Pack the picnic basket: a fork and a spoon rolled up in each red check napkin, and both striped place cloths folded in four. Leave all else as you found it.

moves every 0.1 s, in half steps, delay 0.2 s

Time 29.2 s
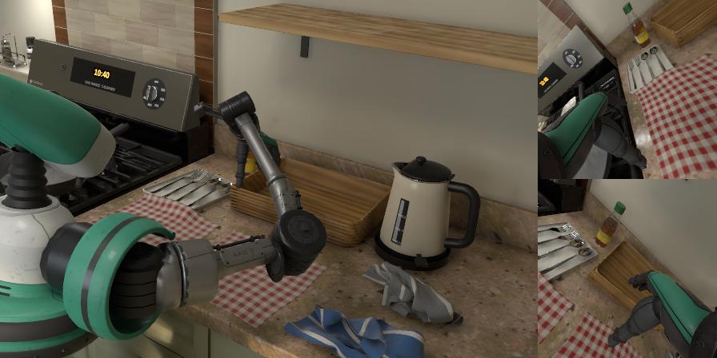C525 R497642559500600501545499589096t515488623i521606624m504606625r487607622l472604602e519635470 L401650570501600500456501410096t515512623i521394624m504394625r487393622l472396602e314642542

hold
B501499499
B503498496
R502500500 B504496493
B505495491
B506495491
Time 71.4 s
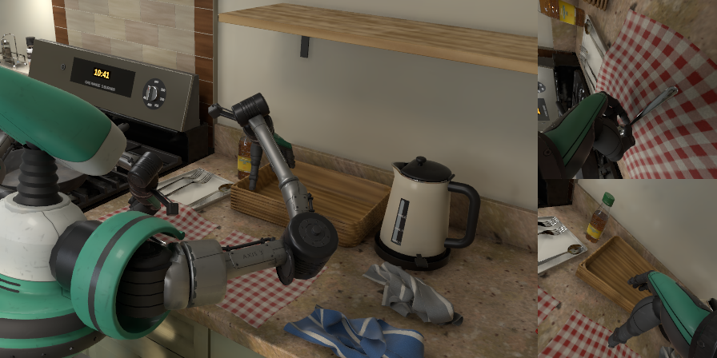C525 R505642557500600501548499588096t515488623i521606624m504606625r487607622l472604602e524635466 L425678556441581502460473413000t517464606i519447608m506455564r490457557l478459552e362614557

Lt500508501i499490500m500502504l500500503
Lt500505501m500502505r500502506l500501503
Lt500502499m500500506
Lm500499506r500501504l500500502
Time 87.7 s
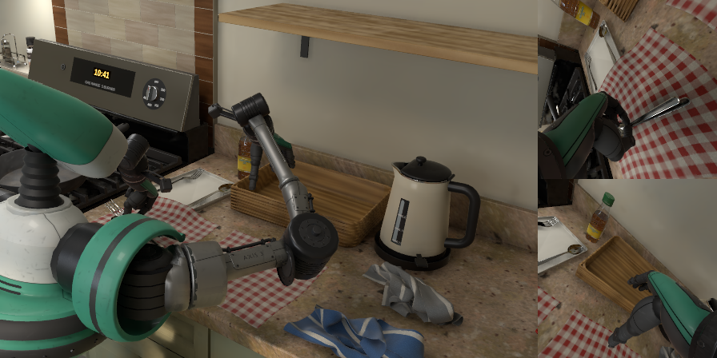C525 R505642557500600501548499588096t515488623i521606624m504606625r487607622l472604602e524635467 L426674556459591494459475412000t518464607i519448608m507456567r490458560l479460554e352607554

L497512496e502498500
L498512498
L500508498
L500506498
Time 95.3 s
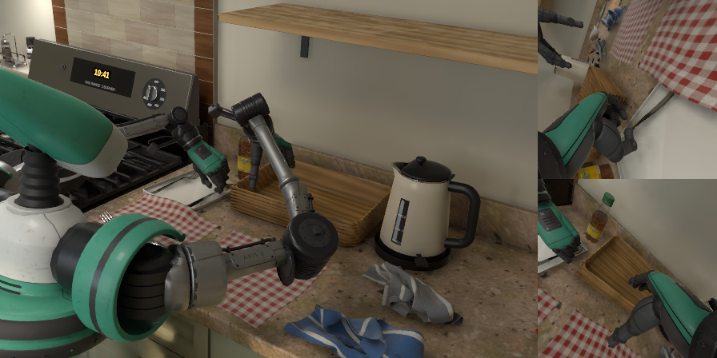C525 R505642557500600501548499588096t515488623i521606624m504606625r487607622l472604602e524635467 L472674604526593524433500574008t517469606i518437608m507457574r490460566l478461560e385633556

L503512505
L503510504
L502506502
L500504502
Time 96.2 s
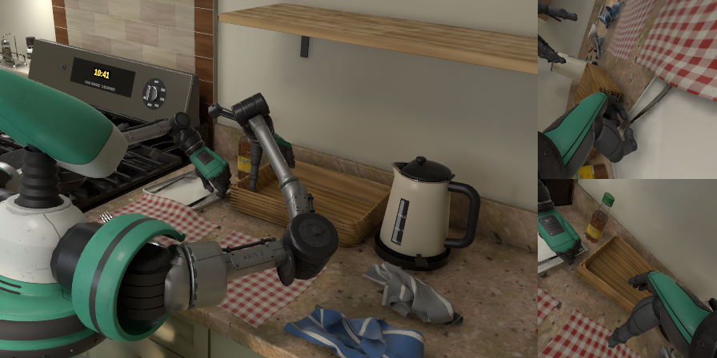C525 R505641557500600501548499588096t515488623i521606624m504606625r487607622l472604602e524635467 L473678605526593524433500574008t517469606i518437607m507457574r490460566l478461560e390635554

Lt500497500i500504500
L500500500t500498500i501505500
Lt500498500
Lt500498500i500505500
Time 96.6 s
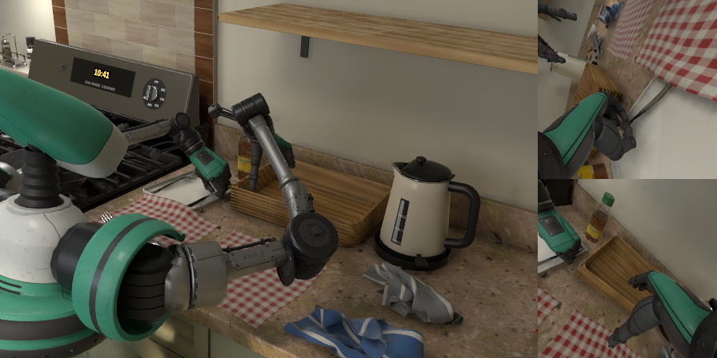C525 R505642557500600501548499588096t515488623i521606624m504606625r487607622l472604602e524635467 L473679605526593524433500574001t517465606i518442608m507457574r490460566l478461560e390635554

Lt500497500i500505500
Lt500500499i500501499
Lt501498498i501502497m500500497r500500497l501500498
hold
Lt500496499i500504499m500500497r500500497l501500497
Lm500500497r500500497l501500497
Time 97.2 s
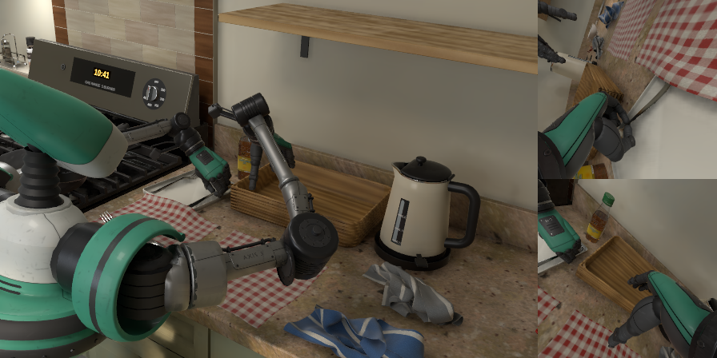C525 R505642557500600501548499588096t515488623i521606624m504606625r487607622l472604602e524635467 L473679605526593524433500574000t518464606i519446607m507456573r490460565l479461559e390635554

Lm500500497
Lm500500497r500500497l500500498
Li501503498m500500497l500499498
Lm500500497r500499498
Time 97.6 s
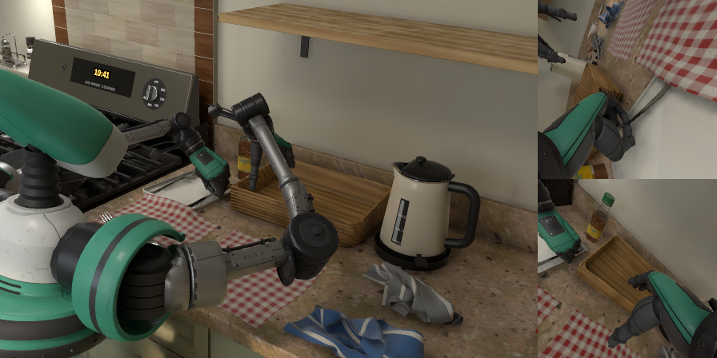C525 R505641557500600501548499588096t515488623i521606624m504606625r487607622l472604602e524635467 L473679605526593524433500574000t517463606i519447608m507456569r490460561l479461555e390635554

hold
Lm500499498r500499499l500499499
L500498502
L501496504
L501494504r500499499l500499499
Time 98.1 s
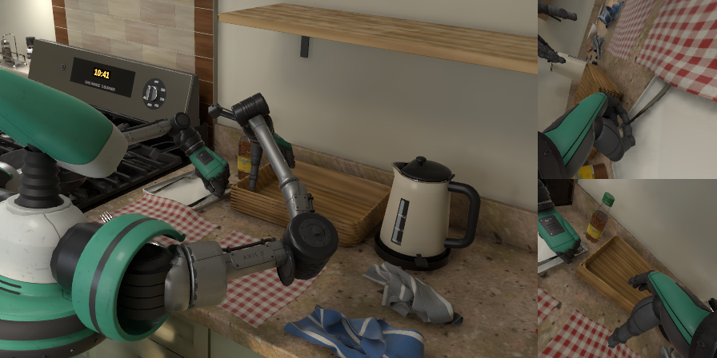C525 R505641557500600501548499588096t515488623i521606624m504606625r487607622l472604602e524635467 L473679605526593524433500574000t517463606i520447607m507456565r490459559l479460553e390635554

L499492504
L499488504
L497486505
L498484502t501496498
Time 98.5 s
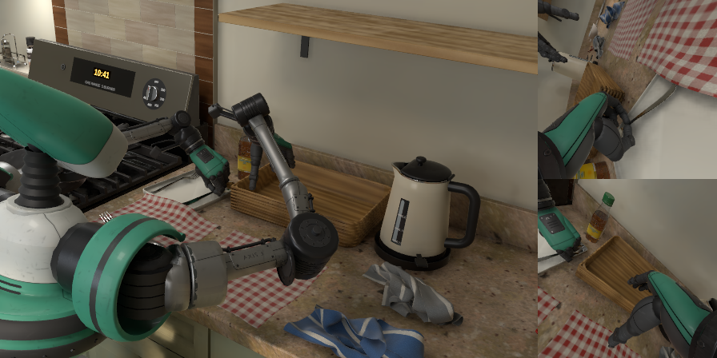C525 R505642557500600501548499588096t515488623i521606624m504606625r487607622l472604602e524635467 L473677606526593524433500574000t517463606i520447607m507455564r490458558l478458552e392634553

L498482502
L498482502
L496482503
L496482501
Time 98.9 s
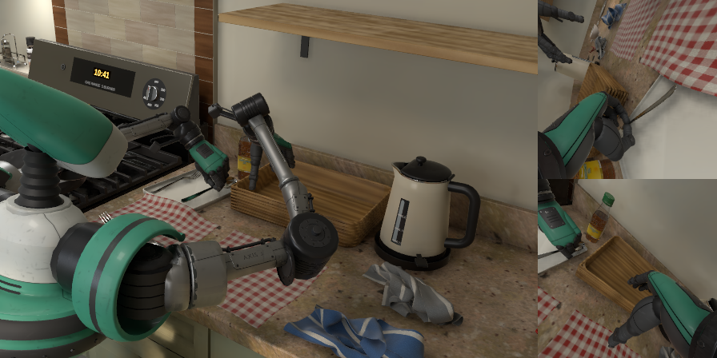C525 R505642557500600501548499588096t515488623i521606624m504606625r487607622l472604602e524635467 L473674607526593524433500574000t517463606i520447608m507455564r490458558l478458552e394633552

L496478499
L495478497
L495476495
L494476493
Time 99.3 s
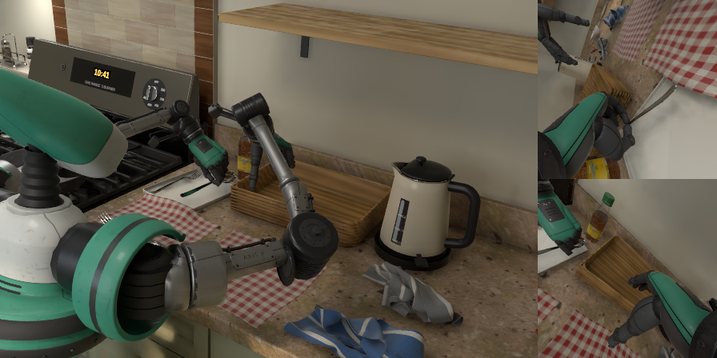C525 R505642557500600501548499588096t515488623i521606624m504606625r487607622l472604602e524635467 L472670607526593524433500574000t517463606i519447608m507455564r490458558l478458552e394631552

L494478493
L494482493
L495486495
L497490496e492490502
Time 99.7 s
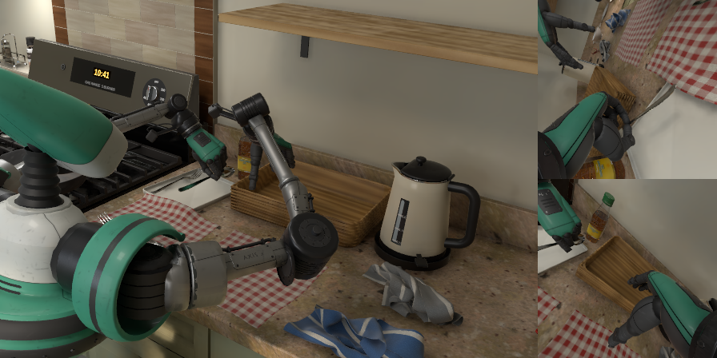C525 R505642557500600501548499588096t515488623i521606624m504606625r487607622l472604602e524635467 L471666606526593524433500574000t517462606i519447608m507455564r490458558l478458552e390629554

hold
hold
hold
hold
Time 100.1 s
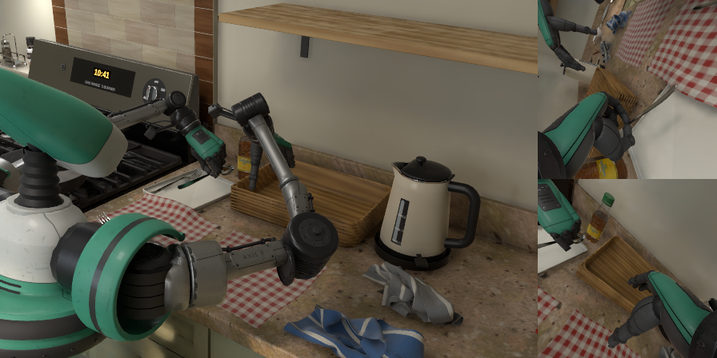C525 R505641557500600501548499588096t515488623i521606624m504606625r487607622l472604602e524635467 L470664605526593524433500574000t517462606i519447608m507455564r490458558l478458552e388628555

R503498495 L499498496500498500500
R508498490500502500500 L498498492500496500500
R514498481500504500500 L495498487500492500500
R521496471500506500500 L493496477500486500500
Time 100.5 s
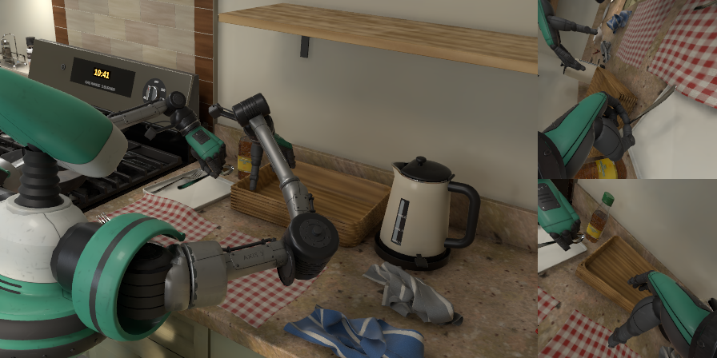C525 R506641557500600501549499587096t515488623i521606624m504606625r487607622l472604602e524635466 L470664605526593524432500573000t517462606i519447608m507455564r490458558l478458552e387628555

R530496459500508500500 L489494468500480500500
R539494449500508500500 L488494460500478500500
R545494442498510500500 L486494454500474500500
R551492439498512500500 L488494451500472498500e433478504
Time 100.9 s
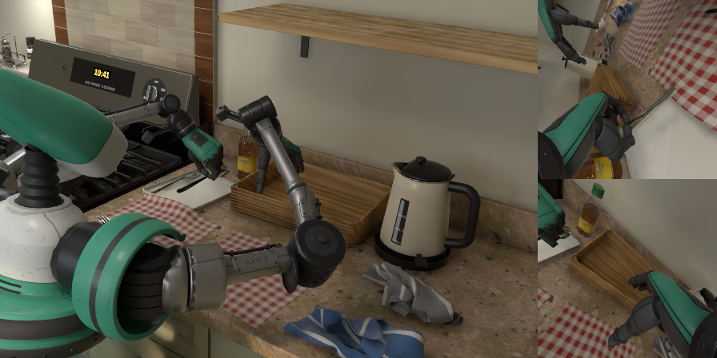C525 R511641550500600501553499585096t515488623i521606624m504606625r487607622l472604602e527635461 L469664600523593527424500565000t517462606i519447608m507455564r490458558l478458552e375628558

R553494438498512500500 L488492449500470498500e441474500
R552492436500512500500 L485492448498470500500e448476496
R550494437500512500500 L485494448498470500500e458474494
R550492437498512500500 L486494450498470500500
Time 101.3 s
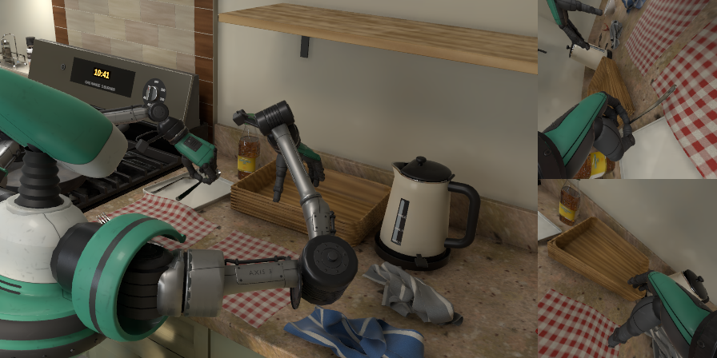C525 R522640537500600501560499580096t515488623i521606624m504606625r487607622l472604602e530635448 L466663590517593532412500547000t517462606i519447608m507455564r490458558l478458552e361625559

R550492437498512500500 L488492449498470500500
R551494439500512500500 L488494449498470500500
R549494441500512500500 L490494451500470500500
R544494446498510500500 L496496450500470500500
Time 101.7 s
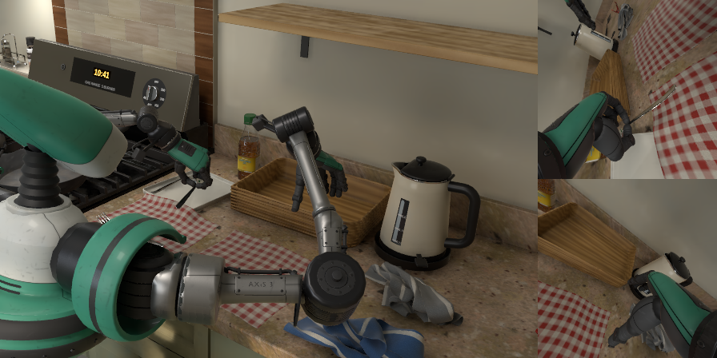C525 R533638523500600501567500574096t515488623i521606624m504606625r487607622l472604602e532634434 L462661580510594534404500526000t517462606i519447608m507455564r490458558l478458552e353619558

R537494454498508500500 L502496451498470500500
R533496461498508500500 L510498449498470500500
R526496468500506500500 L518500449498470502500e534468495
R519498476500504500500 L524500448500470502500e546468495
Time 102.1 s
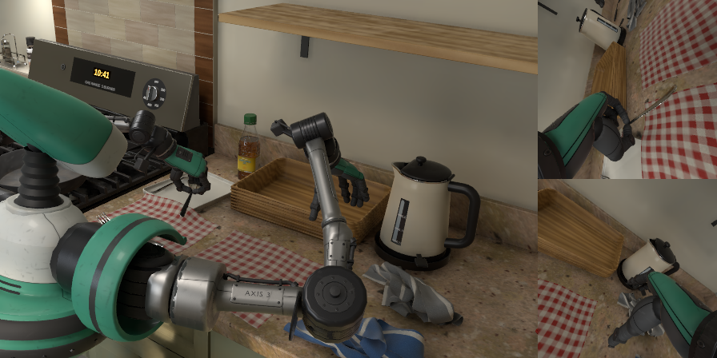C525 R541637512500600500572500570096t515488623i521606624m504606625r487607622l472604602e531633423 L461661569502594535400501504000t517462606i519447608m507455564r490458558l478458552e351614556

R516498480 L528500447500470500500e554470493
R513498485500502498500 L530500447500468500500
R513496485500504498500 L530500449500468500500
R511498485500504500500 L532500448500470500500
